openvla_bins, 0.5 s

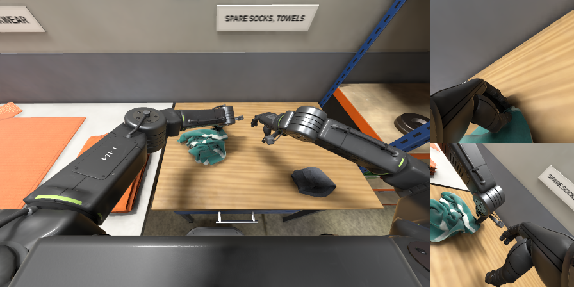R 165 -43 541, -4 46 89, -34 -84 42, 61, tips 12 2 104, 20 76 106, 6 76 105, -9 34 56, -18 33 50. L 14 -81 752, 0 57 82, 40 75 -52, 3, tips 14 -28 103, 20 -43 104, 5 -43 103, -8 -34 50, -18 -33 45. Base. Head 0 55. Camera 1403, 0 -57 -82

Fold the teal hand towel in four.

128 128 128 128 128 128 192 128 128 128 128 128 128 128 128 128 128 128 128 128 128 128 130 131 125 128 128 128 0 127 133 131 128 128 130 129 128 129 128 127 127 128 127 128 128 128 128 128 128
